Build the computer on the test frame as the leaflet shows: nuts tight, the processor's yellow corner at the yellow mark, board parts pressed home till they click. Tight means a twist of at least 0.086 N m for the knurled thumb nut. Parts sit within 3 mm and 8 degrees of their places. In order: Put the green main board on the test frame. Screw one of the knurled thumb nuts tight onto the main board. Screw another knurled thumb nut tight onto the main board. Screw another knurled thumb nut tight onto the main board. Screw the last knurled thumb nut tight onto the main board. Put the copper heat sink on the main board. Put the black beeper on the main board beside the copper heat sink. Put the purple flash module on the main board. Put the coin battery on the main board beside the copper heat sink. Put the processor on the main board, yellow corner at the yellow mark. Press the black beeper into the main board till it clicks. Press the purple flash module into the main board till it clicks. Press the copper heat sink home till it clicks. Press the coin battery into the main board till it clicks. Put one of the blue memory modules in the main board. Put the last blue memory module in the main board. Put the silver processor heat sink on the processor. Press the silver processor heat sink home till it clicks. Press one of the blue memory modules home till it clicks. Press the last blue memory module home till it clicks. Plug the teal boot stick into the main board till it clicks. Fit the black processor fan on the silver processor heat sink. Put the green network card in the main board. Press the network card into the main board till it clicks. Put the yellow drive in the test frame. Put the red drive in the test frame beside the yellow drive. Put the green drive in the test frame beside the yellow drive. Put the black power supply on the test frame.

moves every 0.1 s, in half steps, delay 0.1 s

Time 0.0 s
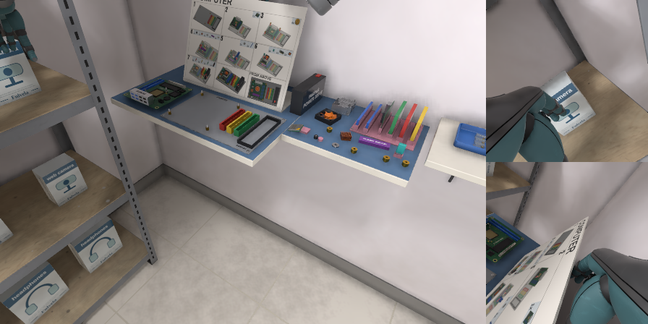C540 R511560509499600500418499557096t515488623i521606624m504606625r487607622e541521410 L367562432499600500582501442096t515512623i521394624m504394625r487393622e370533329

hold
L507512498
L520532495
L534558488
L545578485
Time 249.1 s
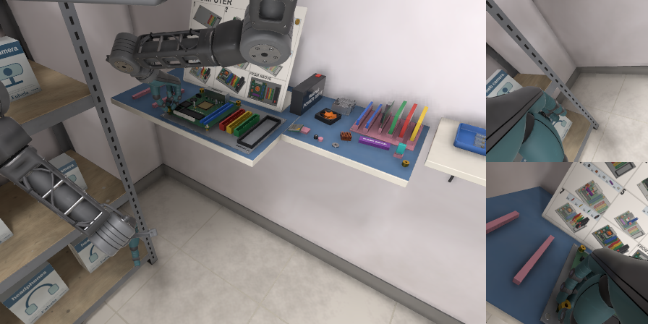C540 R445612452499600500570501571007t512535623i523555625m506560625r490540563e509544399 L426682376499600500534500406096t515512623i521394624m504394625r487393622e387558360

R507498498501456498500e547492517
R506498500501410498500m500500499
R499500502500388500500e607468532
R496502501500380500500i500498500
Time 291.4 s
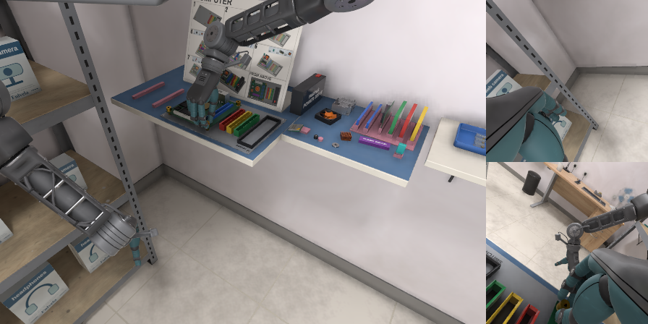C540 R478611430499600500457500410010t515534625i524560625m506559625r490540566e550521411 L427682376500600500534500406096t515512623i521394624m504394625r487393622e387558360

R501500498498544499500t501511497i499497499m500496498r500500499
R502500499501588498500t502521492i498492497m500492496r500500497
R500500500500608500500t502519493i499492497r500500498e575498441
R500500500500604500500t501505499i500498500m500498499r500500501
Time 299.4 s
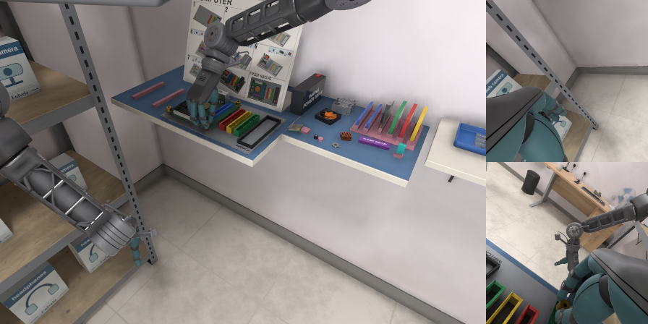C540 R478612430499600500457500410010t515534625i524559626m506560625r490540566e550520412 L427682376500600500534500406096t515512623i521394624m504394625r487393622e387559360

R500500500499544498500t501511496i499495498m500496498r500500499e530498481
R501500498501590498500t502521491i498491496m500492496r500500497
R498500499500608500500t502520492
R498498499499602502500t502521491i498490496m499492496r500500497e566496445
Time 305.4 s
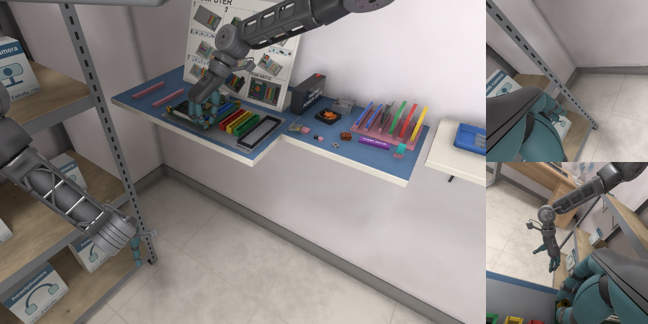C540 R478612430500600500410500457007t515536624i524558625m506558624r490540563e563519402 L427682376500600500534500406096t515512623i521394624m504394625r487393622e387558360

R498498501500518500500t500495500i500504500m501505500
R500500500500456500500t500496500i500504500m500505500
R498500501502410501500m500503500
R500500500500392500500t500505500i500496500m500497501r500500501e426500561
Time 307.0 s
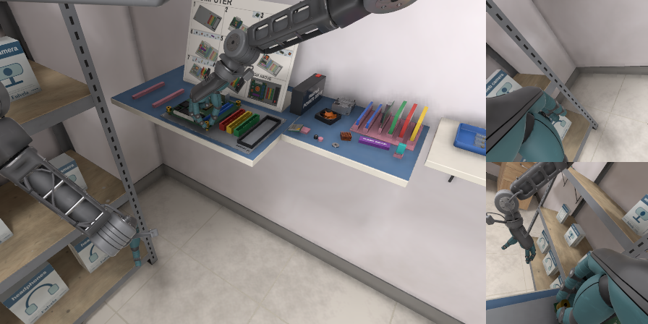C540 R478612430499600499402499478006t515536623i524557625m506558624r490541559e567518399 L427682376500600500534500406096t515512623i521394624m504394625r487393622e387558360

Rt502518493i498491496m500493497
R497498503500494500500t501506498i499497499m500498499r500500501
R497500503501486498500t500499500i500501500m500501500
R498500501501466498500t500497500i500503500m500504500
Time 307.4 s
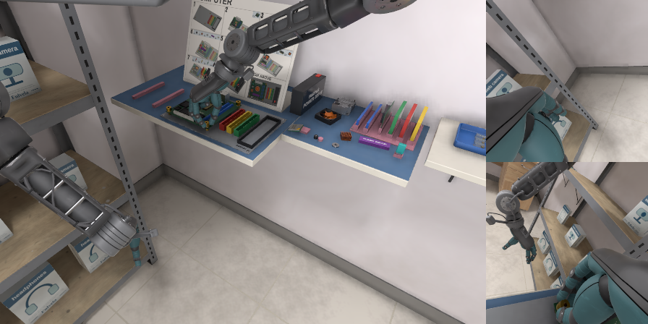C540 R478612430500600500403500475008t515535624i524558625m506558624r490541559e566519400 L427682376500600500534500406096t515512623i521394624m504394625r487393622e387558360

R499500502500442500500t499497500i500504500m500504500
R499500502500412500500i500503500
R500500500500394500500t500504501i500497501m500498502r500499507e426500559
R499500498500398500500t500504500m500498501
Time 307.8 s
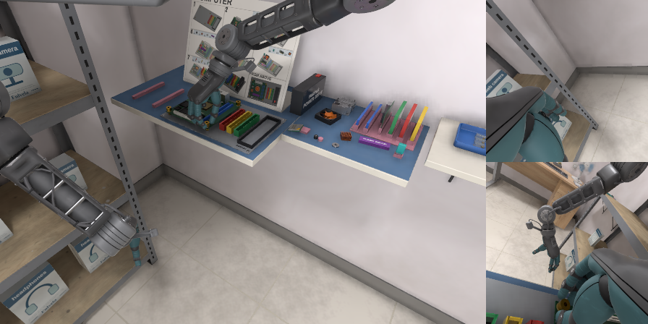C540 R478612430500600500432500427014t514533624i524561625m507562624r490541561e556520408 L427682376500600500534500406096t515512623i521394624m504394625r487393622e387558360

R501500498500420500500t501504501i500496500m500497501
R502500499498480499500t501505498i499496498m500498499
R500500500499544498500t502516494i498493497m499494497r500500498e532498481
R501500498501590498500t502525489i498488495m499490495r500500497
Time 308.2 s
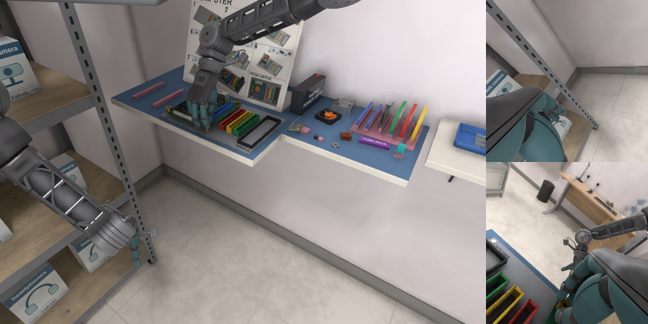C540 R478612430500600500446500416008t515536624i524558625m506559625r490540566e552520411 L427682376500600500534500406096t515512623i521394624m504394625r487393622e387558360

R500500500500608500500t502519492i498491496m499492496r500500498e577496444
R498498499499602502500t501505499i499497499m500498500r500500501
R498498501499578502500t501497501i500502501m501502501r500500502
R498498501499518502500t501495501i500504501m501504501r500500502
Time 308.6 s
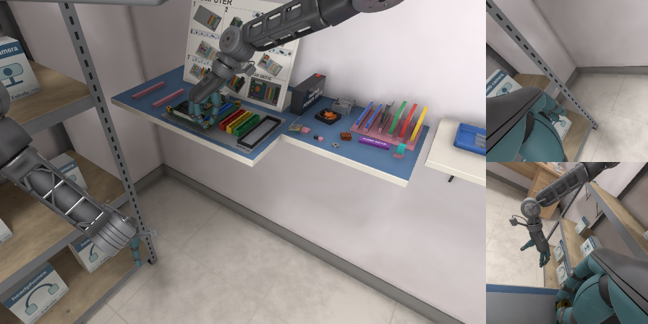C540 R478612430500600500405500469008t515535624i524558625m506559625r490540565e565519401 L427682376500600500534500406096t515512623i521394624m504394625r487393622e387558360

R498500501500456500500t500495500i500505500m501505500
R498500501500410500500t500496500m500504500e443502551
R501500498500392500500t500504500i500496500m500495500
R502500499500398500500t501509498i499494499m499496499
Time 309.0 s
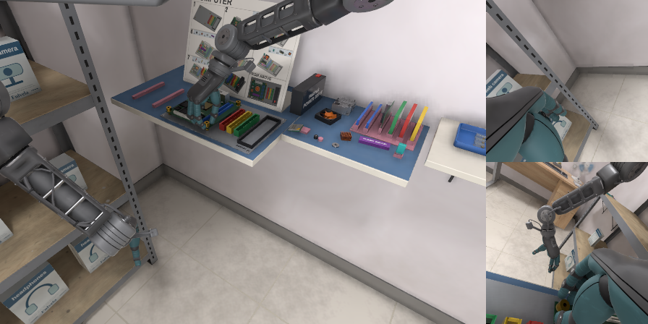C540 R478612430500600500432500427016t515531624i524562626m507562625r490540566e556519408 L427682376500600500534500406096t515512623i521394624m504394625r487393622e387558360

R501500498500420500500t500505500i500495500m500496500e439496542
R501500498500480500500t500506498i499497499m500498499
R500500500499544498500t501516494i499493497m500494497r500500497
R502502499499590498500t502526488i498487494m499489494e564502455
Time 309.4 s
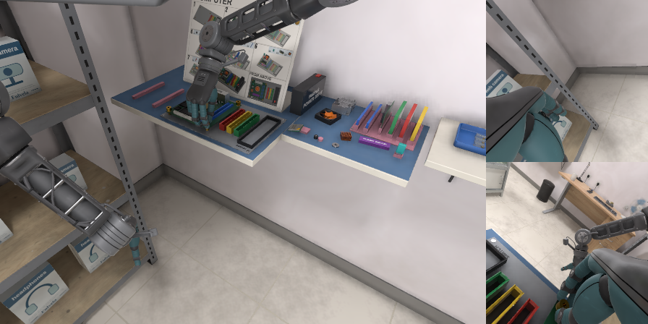C540 R478612430500600500446500416008t515535624i523558625m506558624r490540565e552519411 L427682376500600500534500406096t515512623i521394624m504394625r487393622e387558360

R500500500500608500500t502517494i499492497m499493497r500500498
R500498500500602500500t501504499i499498500m500498500r500500501e570492446
R498498499499578502500t500497501i499502501m501502501r500500503
R498500501499518502500t501495501i499504501m501504501
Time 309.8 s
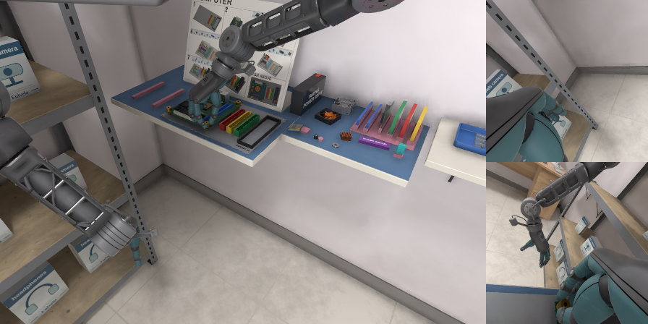C540 R478612430500600499405500469009t515535624i524559626m506558625r490540565e565519401 L427682376500600500534500406096t515512623i521394624m504394625r487393622e387558360

R500500500502456501500t500495500i500504500m500505500r500500501
R498500501502410501500e444502549
R500500500500392500500t500505500i500496499m500496500
R501500498498398499500t501509498m500496499
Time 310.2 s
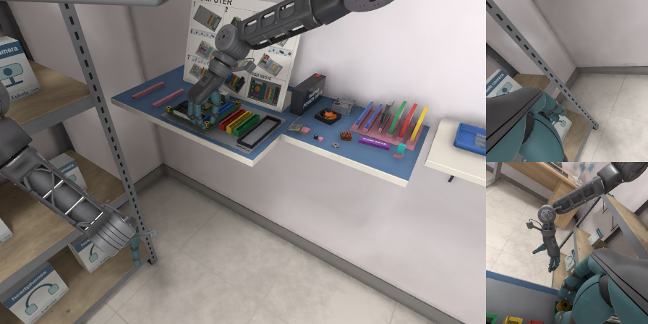C540 R478612430500600500432500427016t515531624i524562626m506562625r490540566e556519408 L427682376500600500534500406096t515512623i521394624m504394625r487393622e387558360

R501500498498420499500t500504500i500495500m500497500
R501500498500482500500t500506498i500497499m499499499e484496514
R501500498501544498500t501516494i499493497m499494497r500500497
R502500499501590498500t502523491i498490496m499491496
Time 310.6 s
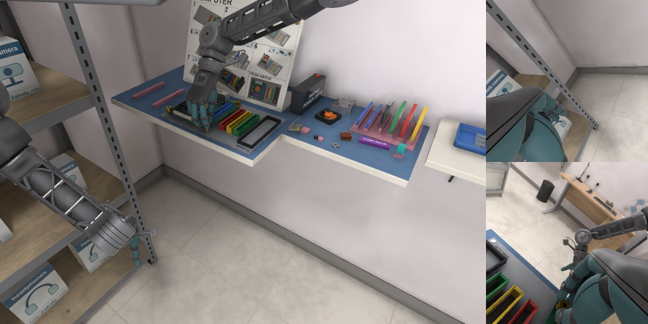C540 R478612430500600500446500416008t515536624i524558625m506559624r490540565e552519411 L427682376500600500534500406096t515512623i521394624m504394625r487393622e387558360

R500500500498608499500t502514495i499494498m500495498r500500498e575498443
R498498499499602502500t501503499i500499500m500499500r500500501
R498498501499578502500t501497501i500502501m500502501r500500503
R498498501499518502500t500495500i500504500m500504500
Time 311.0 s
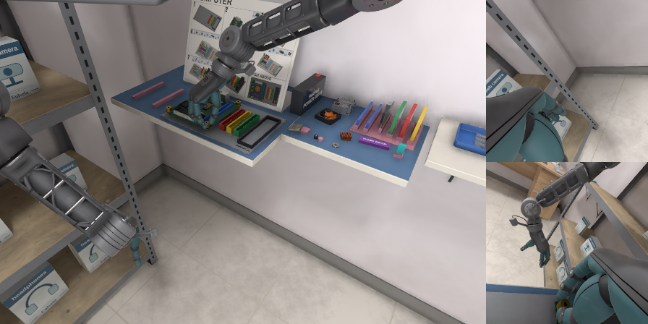C540 R478612430500600500405500469009t515535624i524558625m506559624r490540564e565518401 L427682376500600500534500406096t515512623i521394624m504394625r487393622e387558360

R498500501500456500500t500496500r500500501
R498500501502410501500e443502551
R501500498500392500500t500504501i499496500m501497501r500500501
R502500499500398500500t500504501i499496500m501497501
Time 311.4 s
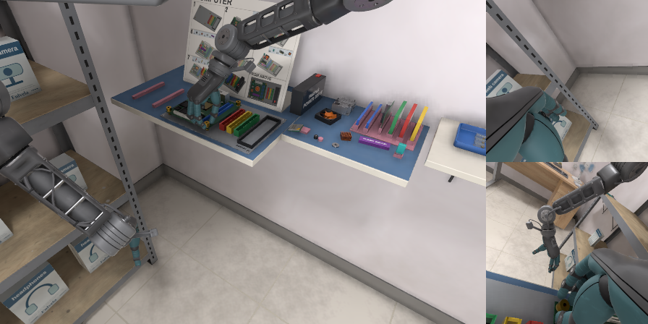C540 R478612430500600500432500427015t515532624i524561625m506562624r490540566e556519409 L427682376500600500534500406096t515512623i521394624m504394625r487393622e387558360

R501500498498422499500t500504500m500497501
R501500498498482499500t501505498m500499499e484496512
R500500500501544498500t502516494i499494497m499495497r500500497
R502500501501588498500t503525490i498489496m499491495
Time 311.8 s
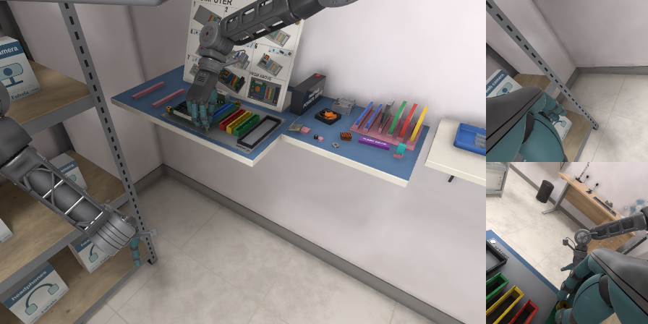C540 R478612430500600500446500416008t515535624i524558625m506559624r490540566e552519411 L427682376500600500534500406096t515512623i521394624m504394625r487393622e387558360

R500500500500608500500t502515495i499493498m500494498r500500498e577498444
R500500500499602502500t501503499i500498500m500499500r500500501
R498498501499578502500t500496501i500502501m501502501r500500503
R498500501500518500500t500495500i499504500m500504500
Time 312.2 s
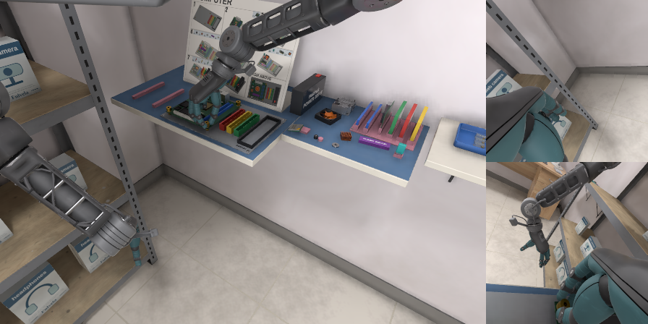C540 R478612430500600500405500469009t515535624i524559626m506559625r490540565e565518401 L427682376500600500534500406096t515512623i521394624m504394625r487393622e387559360

R500500500500456500500t500495500m500504500
R498500499500412500500t500497500m500503500e444502549
R501500498500392500500t500504501i500496500m500496501r500500499
R500500500500396500500m500496501
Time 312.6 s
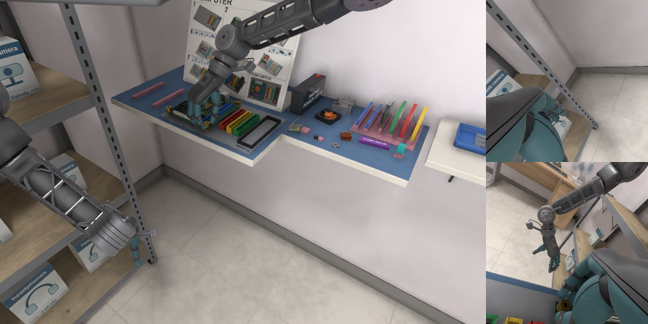C540 R478612430500600500432500427016t515531624i523561625m506562625r490540567e556519409 L427682376500600500534500406096t515512623i521394624m504394625r487393622e387558360

R500500500500420500500t500505500m500496500
R500500500500482500500t501506498i500497499m500498499e484496512
R502500501498544499500t502517494i499493497m500494497r500500498
R502500499499590498500t502521492i498490496m499492496r500500497
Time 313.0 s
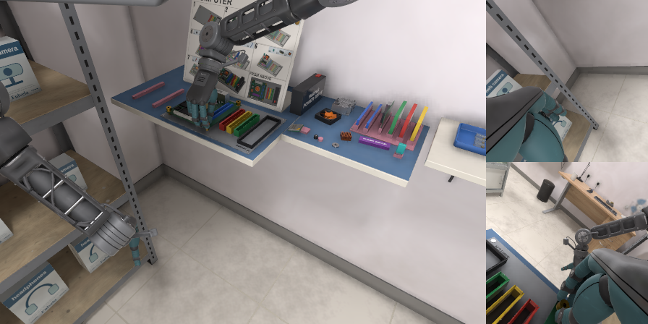C540 R478612430500600500446500416008t515535624i524558625m506558625r490540565e552519411 L427682376500600500534500406096t515512623i521394624m504394625r487393622e387558360

R500500500500608500500e577498444
R500498500500602500500t503521491i498489496m499491495r500500497
R499498502499584502500t503523490i498488495m500490495r500500497
R498498501499550502500t503524489i498487494m500489494
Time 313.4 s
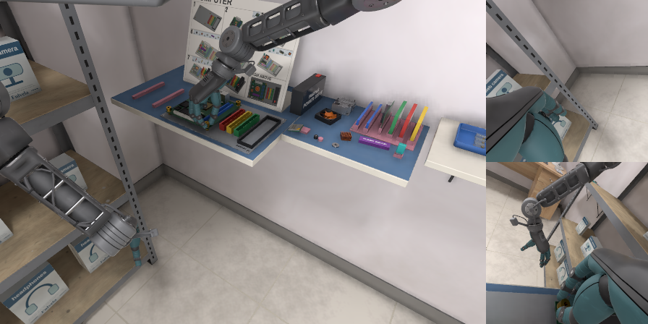C540 R478612430500600499405500470006t515537624i524557625m505557624r490540561e565518401 L427682376500600500534500406096t515512623i521394624m504394625r487393622e387558360

Rr500501497
Ri497489495
hold
Rt503519493i498492498m500491496r500500498
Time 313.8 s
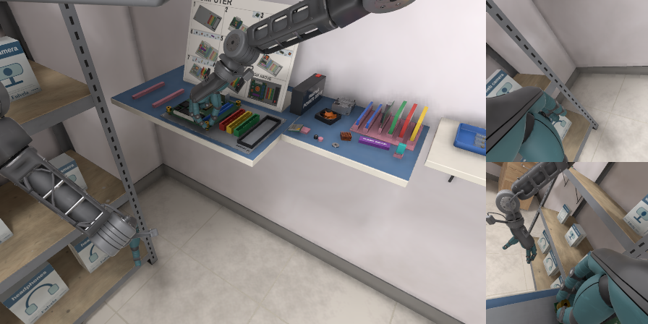C540 R478612430500600499403500478006t514537624i524556624m506558624r490541559e567518399 L427682376500600500534500406096t515512623i521394624m504394625r487393622e387558360

R497498503502496501500t501507498i500497499m500497499r500499500
R497498503500488500500t500499500i501500500m500501500r500500501
R498498501500466500500t500497500i500502499m500504500
R500500500500442500500t499496500i500504500m500505500e466500534
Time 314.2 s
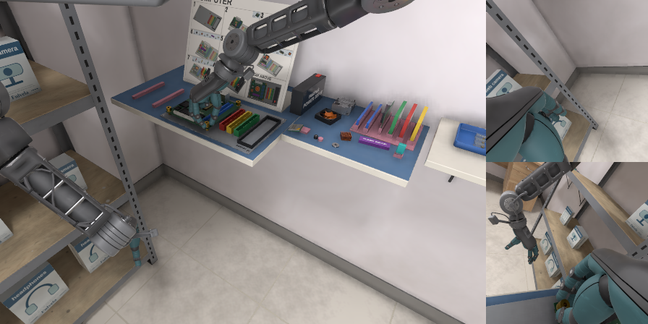C540 R478612430500600499405499467010t515534624i525558625m506559625r490541559e565519401 L427682376500600500534500406096t515512623i521394624m504394625r487393622e387558360

R500500500500414500500
R500500500501394498500t500500501i499498501m500497501r500499507
R499500498500398500500t501500501i499497501m500496501
R501500498500422500500t501500500i499496500e439496542
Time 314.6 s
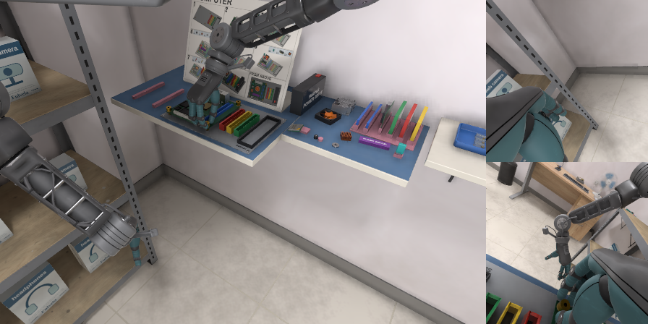C540 R478612430499600500446500416012t514532625i524559626m506560626r490540564e552519411 L427682376500600500534500406096t515512623i521394624m504394625r487393622e387559360

R502500499500482500500t501508498i499497499m500498499
R502500501501544498500t502519494i499493497m500493496r500500498
R502502499499590498500t503526490i498488495m499489494r500500497e564502455
R500500500498608499500t502516495i499493498m500493497r500500498
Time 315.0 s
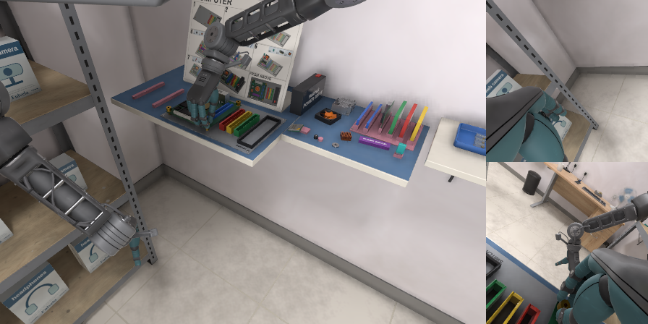C540 R478612430500600500432500427006t514536624i524557625m506558624r490540564e556519409 L427682376500600500534500406096t515512623i521394624m504394625r487393622e387558360

R500498500499602502500t501504499i499498500m500498500r500500501
R498498499499580502500t500497501i499502501m500502501r500500502e549492461
R498500501500518500500t500495500i499504500m500504500r500500502
R499500502502456501500t501495500i500504500m500504500
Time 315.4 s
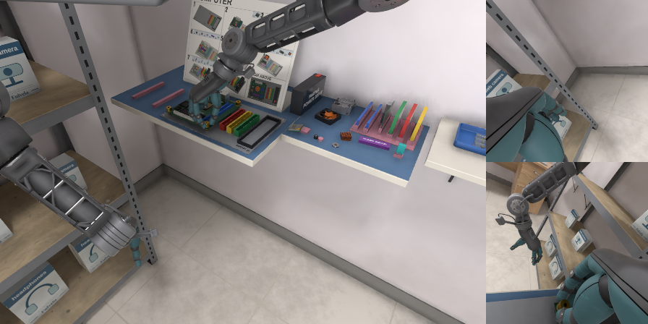C540 R478612430500600499405500469011t514534624i524559626m506560625r490540565e565518402 L427682376500600500534500406096t515512623i521394624m504394625r487393622e387559360

R498500501502410501500
R501500498500392500500t501505500i500496500m500496500e427502557
R501500498498398499500t501508499i499496499m500497499
R500500500498420499500t500505500i500496500m500496500
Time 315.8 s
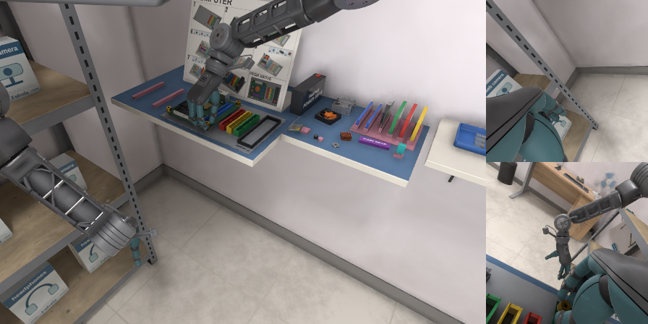C540 R478612430500600500446500416010t515534624i524559626m506559625r490540566e553519411 L427682376500600500534500406096t515512623i521394624m504394625r487393622e387558360

R501500498500482500500t500507498i499496499m500497499
R501500498500544500500t501517494i499491497m500493497r500500497e532498481
R502500499501588498500t502526488i498487494m499489494
R500500500498606499500t503520492i498491496m500492496r500500498
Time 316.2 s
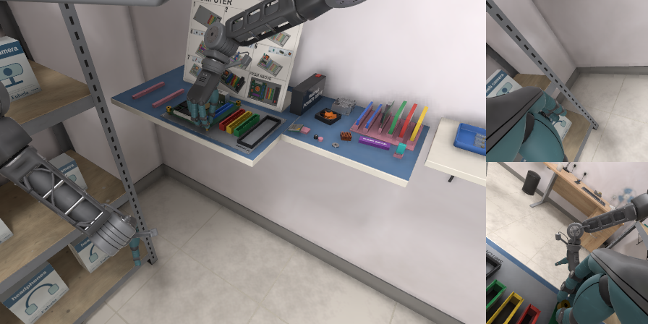C540 R478612430500600500432500426006t515536624i524556625m506558625r490540564e556519409 L427682376500600500534500406096t515512623i521394624m504394625r487393622e387558360

R500498500500604500500t501505498i499498499m500497499r500500501e568494446
R498498501499580502500t500497501i499502501m501502501r500500503
R498498501499518502500t500495501i500504501m500504501
R500500500500456500500t500494500i500505500m500505500r500500501
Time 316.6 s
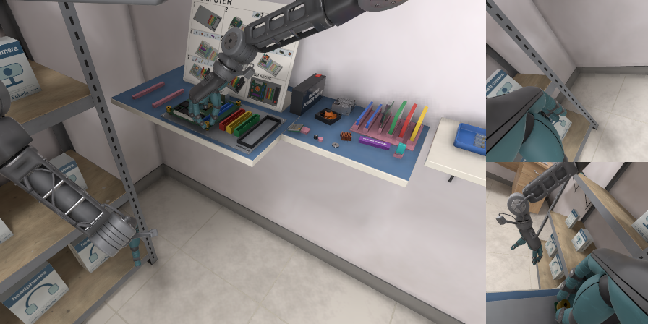C540 R478612430500600499405500468011t515534624i523559626m506560625r490540566e565518401 L427682376500600500534500406096t515512623i521394624m504394625r487393622e387558360

R498500499502412501500t500496500e446502550
R498500499500392500500t500505500i500496500m500496500
R500500500500398500500t501509498i500495499m500496499
R500498500500420500500t500504500i500496500m500496500r500500501
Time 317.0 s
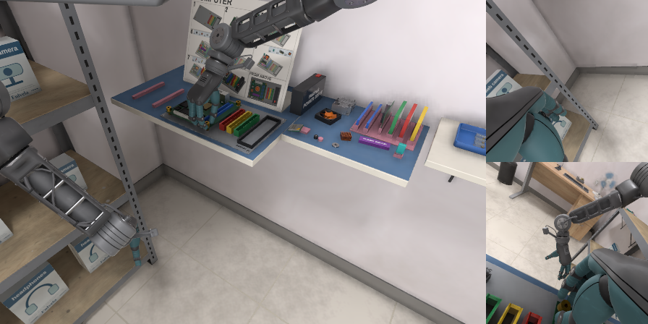C540 R478612430500600500446500416011t515534624i524559626m506559625r490540566e552519411 L427682376500600500534500406096t515512623i521394624m504394625r487393622e387558360

R502500499498482499500t501506498i499497499m500498499r501500500e484496512
R501500498499544498500t501516494i498493497m500494497r500500497
R501500498501590498500t502523491i498490496m500491496
R500500500500606500500t502516494i499493497m500493497r500500498e577498444
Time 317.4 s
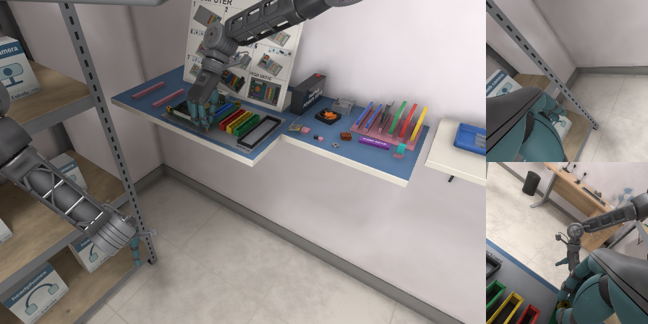C540 R478612430501600500432501427007t515536623i523557625m506558624r490540563e556519409 L427682376500600500534500406096t515512623i521394624m504394625r487393622e387558360

R500498500499602502500t501505499i500498500m500498500r500500502
R500498500499580502500t500497501i500502501m500502501
R498498499499520502500t500495500i500504500m500504500
R498500499500456500500t500496500
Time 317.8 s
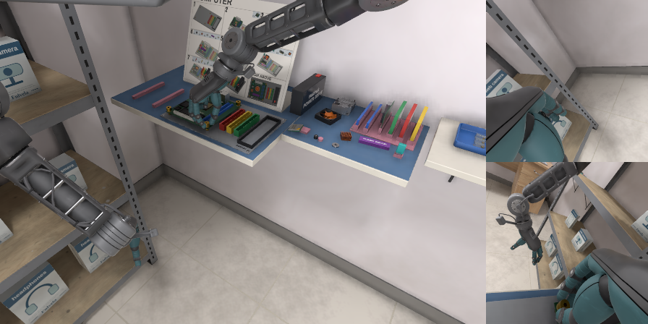C540 R478612429500600499405500469011t515534624i524559625m507560625r490540565e565518401 L427682376500600500534500406096t515512623i521394624m504394625r487393622e387558360

R498502501502410501500e441502551
R500500500502392501500t500504501i500496501m500496501r500500501
R501500498500398500500t500504501i500497501m500496501
R501500498498422499500t500505500i500496500m500496500
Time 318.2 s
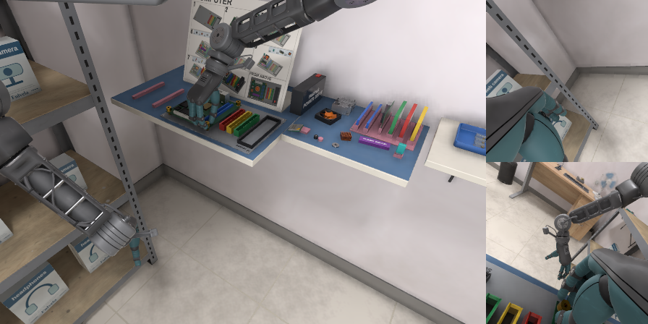C540 R478612430499600500446500416011t515533625i524559626m507559626r490540566e553519411 L427682376500600500534500406096t515512623i521394624m504394625r487393622e387558360

R500500500498482499500t501506498i499498499m500499499e484496514
R500500500501544498500t502516494i499494497m499495497r500500497
R502500499501588498500t502520492i498492496m499493496
R501500498500606500500t501512496i499494498m500495498r500500498e575500441
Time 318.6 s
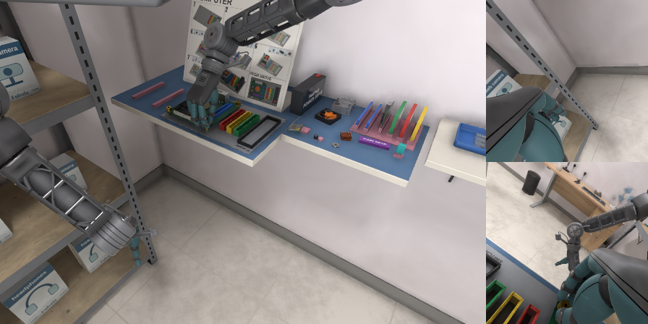C540 R478612430500600500432501427007t515536624i524557625m506558625r490540564e556519409 L427682376500600500534500406096t515512623i521394624m504394625r487393622e386559360

R498498499499602502500t500503500i500499500m500499500r500500501
R498498499499580502500t500497501i500502501m501502501r500500503
R498498499499520502500t500495500i500504500m500504500
R500500500500456500500t501495500i500505500m500505500e475500524
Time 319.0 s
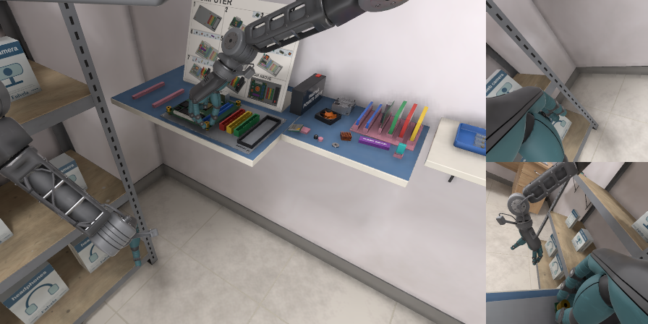C540 R478612429500600500405500469012t514533625i524559625m507561625r490540566e565518401 L427682376500600500534500406096t515512623i521394624m504394625r487393622e387558360

R498500501500410500500i500504500
R500500500500392500500t500505500i500496500m500495500
R501498498500398500500i500495500m500495500e426498555
R500500500500422500500i500495500m500495500
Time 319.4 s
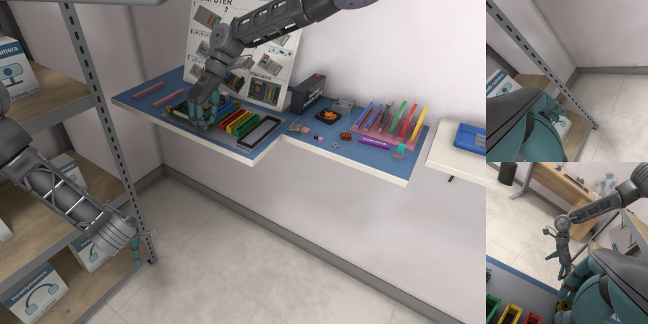C540 R478612429500600500446500416012t515533625i524559625m506559625r490540566e552519411 L427682376500600500534500406096t515512623i521394624m504394625r487393622e387558360

R500500500500482500500t500504498i500500499m500500499r500500499
R501500498498544499500t501513495i499496498m500495497r500500498
R501500498498588499500t502522491i498491496m499491495r500500497e565498457
R500500500500608500500r500500497
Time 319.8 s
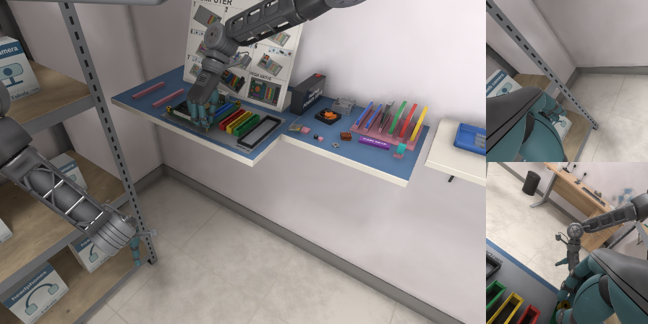C540 R478612430500600500432500426007t514536624i523557624m506558624r490540565e556519409 L427682376500600500534500406096t515512623i521394624m504394625r487393622e387558360

R500498500500604500500t504523491i498491496m499491495r500500497
R498498499500584500500t504524490i498489496m500490495r500500497e552490460
R498498501499550502500r500500497
Rt503525489m500489495r500500497
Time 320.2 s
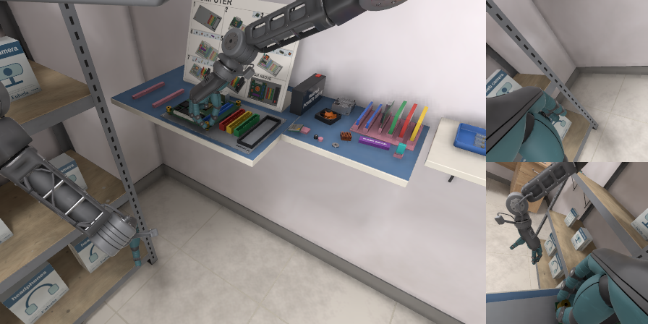C540 R478612430500600499403500477006t515537624i524557624m506558624r490540561e567517401 L427682376500600500534500406096t515512623i521394624m504394625r487393622e387559360

Ri498488495r500501497
hold
Rt502519493i498491497m499492497
R498498501500496500500t501507498i499498499m500497499r500499501
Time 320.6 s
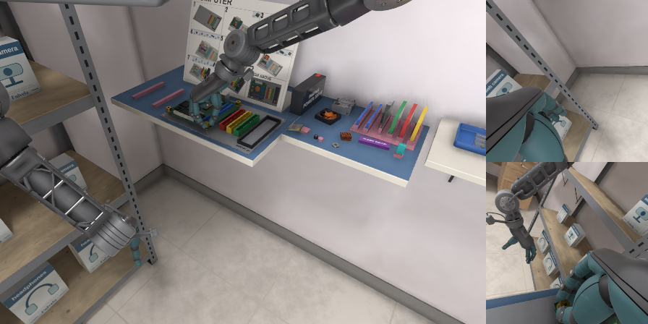C540 R478612430499600499402499478006t515537624i525556624m506558624r490541558e567517400 L427682376500600500534500406096t515512623i521394624m504394625r487393622e387559360

R498500501500488500500t500499500i499502500m500501500
R498500499501466498500t500497500i500504500m500503500
R498500499501442498500t499497500i500504500m500504500
R500500500500412500500e445504545
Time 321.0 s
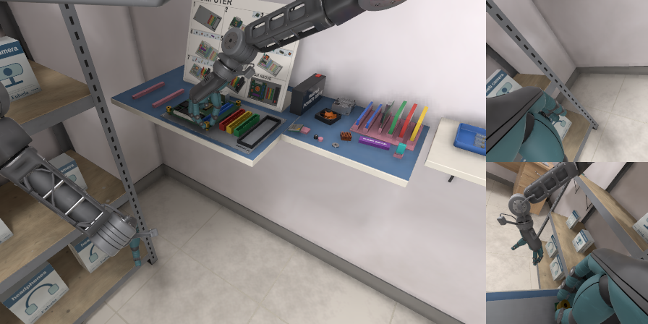C540 R478612430500600500410500456012t516533624i524560625m506560625r490540559e563518403 L427682376500600500534500406096t515512623i521394624m504394625r487393622e387559360

R501500498500394500500t499500500i500498501m500497501r500500507
R500500500500398500500
R501500498500422500500t500500501e439496542
R502500499500482500500t501506499i499499499m500499499
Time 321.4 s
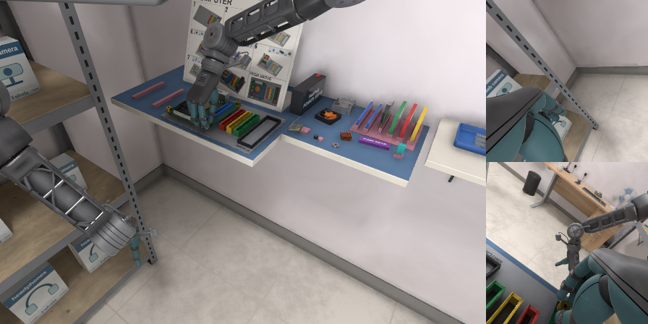C540 R478612429499600500457500410011t515532624i524558626m506558626r490540566e550518413 L427682376500600500534500406096t515512623i521394624m504394625r487393622e387558360

R502500501501544498500t502518494i498494497m500494496r500501498
R502502499499590498500t502521492i498492496m500492495r500500497e566502455
R500500500498608499500t502515495i499494498m500493497r500500498
R500500500499604502500t501504499i500499500m500498500r500499501
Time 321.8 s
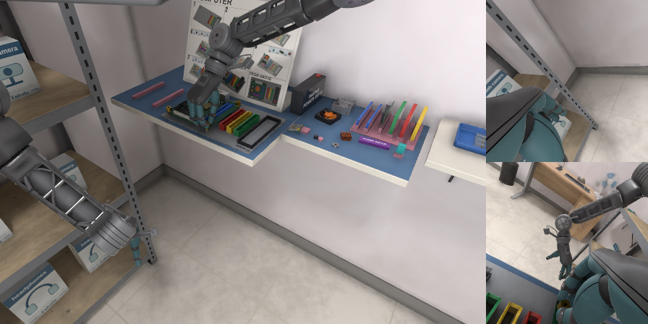C540 R478612430501600500419500441007t515536624i523557624m507558624r490540563e560518406 L427682376500600500534500406096t515512623i521394624m504394625r487393622e387558360

R500498500499580502500t500497501i500502501m500502501r500500502e550490459
R500498500499520502500t500495500i500504500m499504500r500500502
R500500500502458501500t500495500i500504500
R498502499502412501500
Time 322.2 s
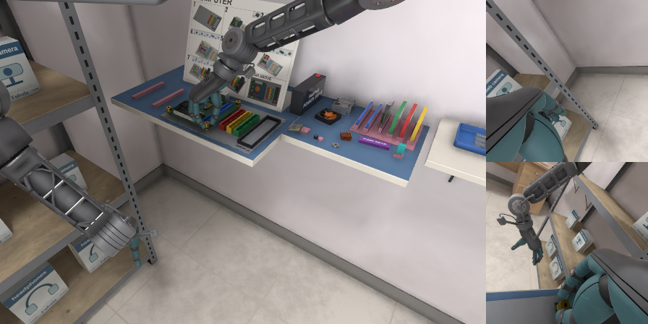C540 R478612430500600500410500457014t515532624i524561625m506561625r490540565e563518403 L427682376500600500534500406096t515512623i521394624m504394625r487393622e387558360

R498500499500392500500t500505501i500497501m500496501e426502559
R498498499498398499500t500505501i500497501m501496501
R500498500500422500500t500505500i500496500m501496500
R501500498500482500500t501504498i500499499m500500499
